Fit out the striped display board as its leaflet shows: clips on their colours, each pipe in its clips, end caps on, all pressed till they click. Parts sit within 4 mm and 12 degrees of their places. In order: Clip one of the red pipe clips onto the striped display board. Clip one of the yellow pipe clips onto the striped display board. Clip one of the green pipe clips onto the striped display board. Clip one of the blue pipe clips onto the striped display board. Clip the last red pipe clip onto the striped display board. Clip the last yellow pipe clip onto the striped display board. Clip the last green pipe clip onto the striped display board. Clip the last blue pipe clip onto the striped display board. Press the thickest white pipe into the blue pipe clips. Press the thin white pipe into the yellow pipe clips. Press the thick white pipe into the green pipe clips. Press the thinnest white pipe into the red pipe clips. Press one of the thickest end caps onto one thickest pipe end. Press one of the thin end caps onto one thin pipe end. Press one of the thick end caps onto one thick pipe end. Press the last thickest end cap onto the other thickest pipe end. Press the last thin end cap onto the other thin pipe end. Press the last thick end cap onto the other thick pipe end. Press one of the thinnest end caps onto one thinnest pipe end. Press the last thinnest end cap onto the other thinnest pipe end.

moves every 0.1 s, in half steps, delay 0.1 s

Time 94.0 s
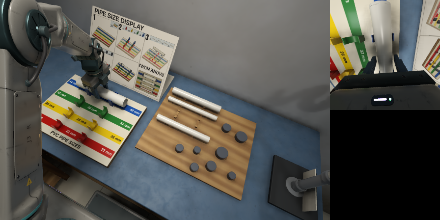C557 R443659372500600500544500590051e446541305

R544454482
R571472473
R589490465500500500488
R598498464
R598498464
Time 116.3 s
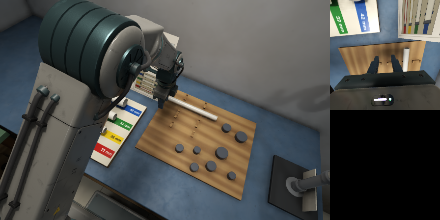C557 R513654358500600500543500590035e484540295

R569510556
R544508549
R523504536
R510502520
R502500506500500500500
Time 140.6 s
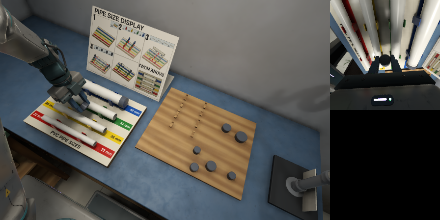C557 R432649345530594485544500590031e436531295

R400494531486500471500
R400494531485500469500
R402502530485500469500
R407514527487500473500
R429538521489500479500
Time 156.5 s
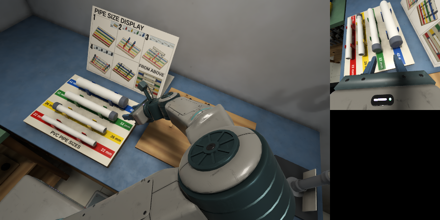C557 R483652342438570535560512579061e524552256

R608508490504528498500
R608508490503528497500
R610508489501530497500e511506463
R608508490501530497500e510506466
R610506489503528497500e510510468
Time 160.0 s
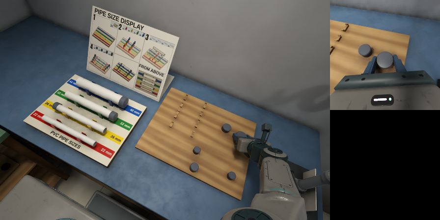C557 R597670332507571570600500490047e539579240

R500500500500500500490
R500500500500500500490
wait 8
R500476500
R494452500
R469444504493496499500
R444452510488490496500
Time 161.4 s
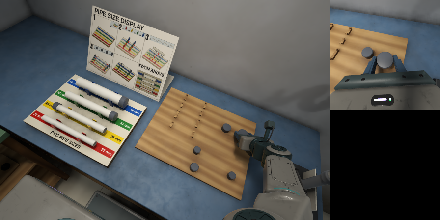C557 R594662332506572569600499491047e537571240

R418466517480486493500
R401482517477482492500
R394488520475482491500
R394490520475482491500
R394490520476484490500e431428570
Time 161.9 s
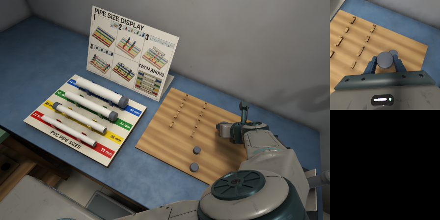C557 R568656337503584554599491507047e524550252

R394490520476484488500
R395488519477484486500
R395488519477484486500
R395488519478486488500
R396486521479486485500
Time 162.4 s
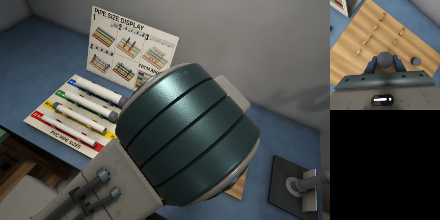C557 R543654341507592538596484523047e507537267

R396486521479486485500
R395486519479486485500
R396488521480486482500
R396486521482488482500
R394486522482488482500
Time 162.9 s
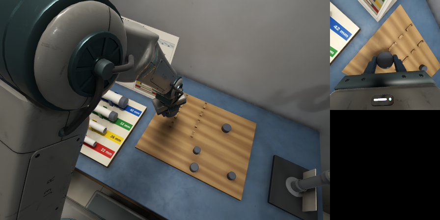C557 R512650347518596521588475540047e472527285

R394486522483488481500
R395486524483488481500
R395484524485488478500e382506518
R397484523485488478500e387510514
R394486522487490479500
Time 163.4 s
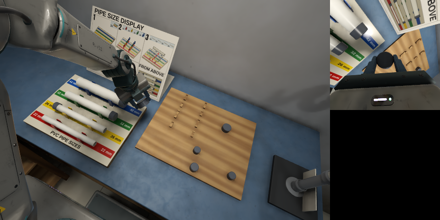C557 R484646352534593509577466554047e441527291

R397486523487490479500
R397484523487490479500
R397484523489490479500
R397484523491492478500
R397484523491492478500
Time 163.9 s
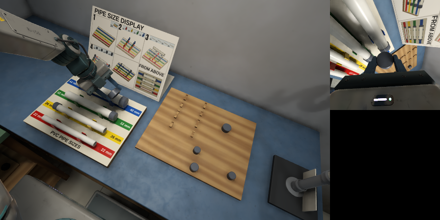C557 R460642358550587504566459563047e423531291

R397484523491492478500
R399484522493492477500
R397484523495492476500e429546501
R397484523495492478500e431552500
R397484523495494478500
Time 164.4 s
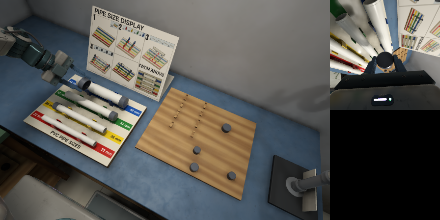C557 R432638364567574503551451571047e404541292

R400484524497494477500
R404490529497494477500
R424512536499494481500
R451538544499496487500
R489564552500498494500
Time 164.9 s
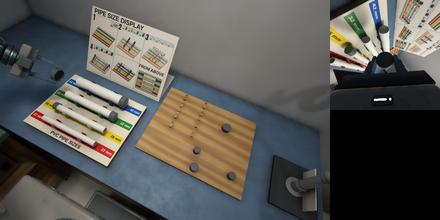C557 R407639373580560505537444574047e388564297

R515582557
R527586554500500500500
R527580549
R520562537
R514542524
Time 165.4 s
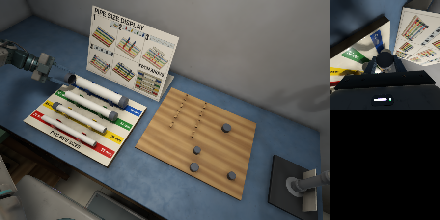C557 R411659386581559504537444574047e392587309

R507520512
R502506506500498500500
hold
hold
hold
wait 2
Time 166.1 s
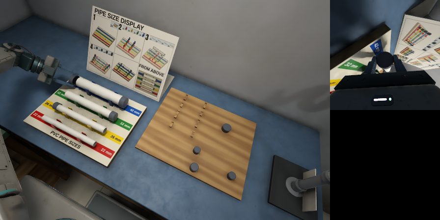C557 R412661388581559505536444575047e393590310

R502498499
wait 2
R500500500
hold
R504500500
R513502499
R516502498
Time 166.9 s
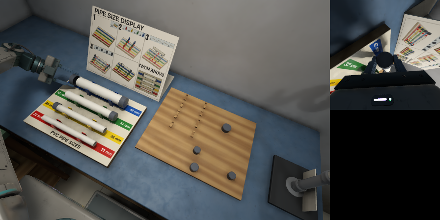C557 R413662388581559505536444575047e393589310

R514500496
R509498496
R507498497
R507500497
R507500497
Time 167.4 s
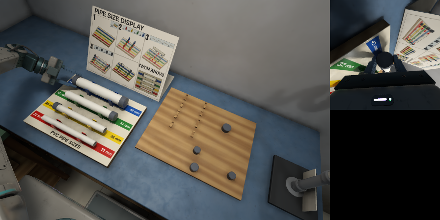C557 R416662387581559505536444575047e393587310

R508500494
R517500493
R520498492
R522500491
R517500493
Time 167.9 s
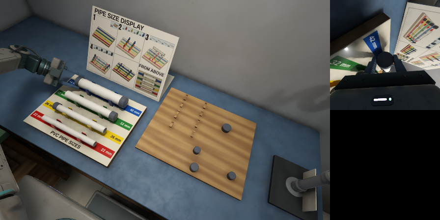C557 R420661385581559505536444575047e393583309

hold
R506500500
R499500503
R497500503
R497500503
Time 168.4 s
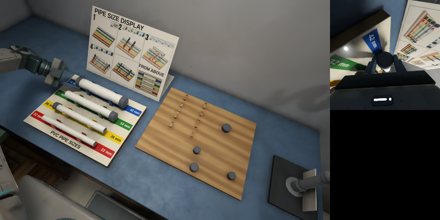C557 R420662385581559505536444575047e393583309

R497500503
hold
R497500503
R500500500
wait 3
R500500500500500500510
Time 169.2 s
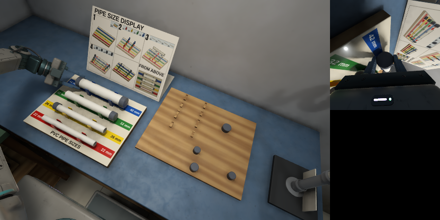C557 R420662385581559505536444575047e393583309

hold
hold
R500500500
R498492496
R492474486
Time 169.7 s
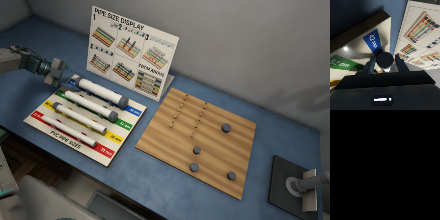C557 R419661385581559505536444575057e393583309

R482450473
R480428456
R489420446498502501500
R511432437496502502500
R539456436493504503488
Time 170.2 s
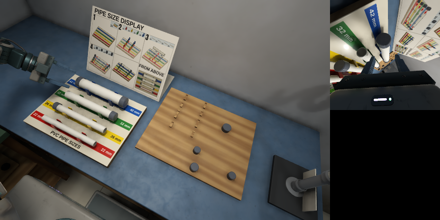C557 R417644373580559505536445575057e390563299

R567484438491504504500
R587504443489504505500
R594514444489504505500
R594516444490506506500
R594516444488506507500
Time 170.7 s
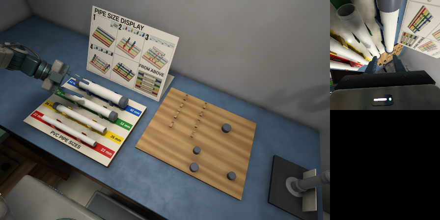C557 R436644359578562497540453578045e397551295

R594516446487504505500e532472500
R594516446489502505500
R594516444490504506500
R594516444490504506500
R596516445490504506500
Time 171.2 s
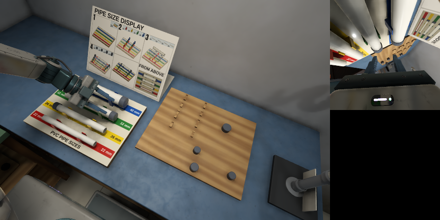C557 R462648344574566488546464581045e407543295

R594516446490504506500
R594516444490504506500
R594516444490504506500
R594514444488504507500
R596514445488504507500e545504520
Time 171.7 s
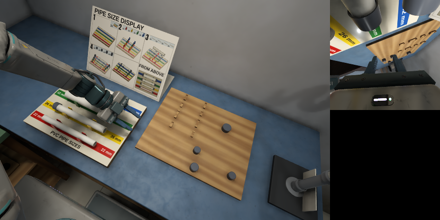C557 R490653327569569478551476583045e422540300

R596516443490504506500e546508522
R592516445489504505500e555508523
R594516444490504506500e561510522
R594516446490504506500e565512521
R594514444490504506500e569514519
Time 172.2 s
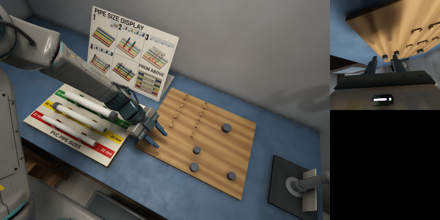C557 R515658312564570468555488582045e438542306

R594514444490504506500e572514518
R592514445492502506500
R587514449492502506500
R577512455492502506500
R555508466495502504500
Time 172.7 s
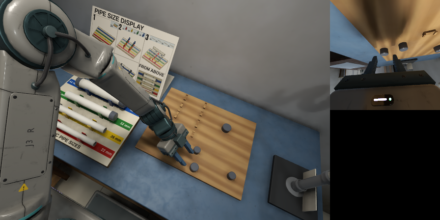C557 R537661300559571461558497582045e453546309

R535504479496502502500
R514502492
hold
hold
hold
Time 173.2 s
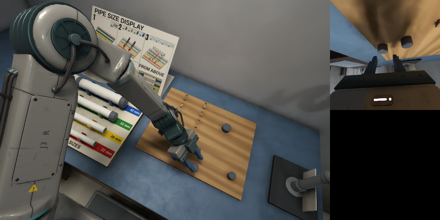C557 R543662296557570458559500581045e461548310

hold
R500518494
R500534489
R501538493
R501532497
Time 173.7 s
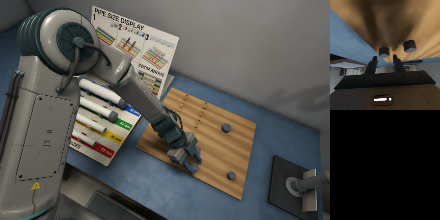C557 R543668295557570458559500581045e461553313

R499518498
hold
R500500500
R500500500501500502460
R501500502501500502460
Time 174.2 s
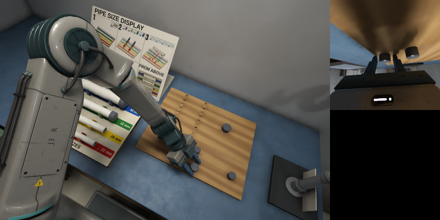C557 R543670294557571458559500581045e462555314

R500500500500500500463
hold
R500496500
R500480500
R496464502501500502500
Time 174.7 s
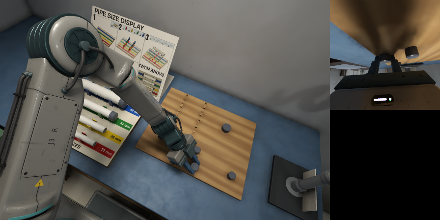C557 R543669294557571458559500581031e462553313

R483464505504498509500
R468476511507498517500
R453490517512498523500
R441500520513498531500
R436502522515498535500
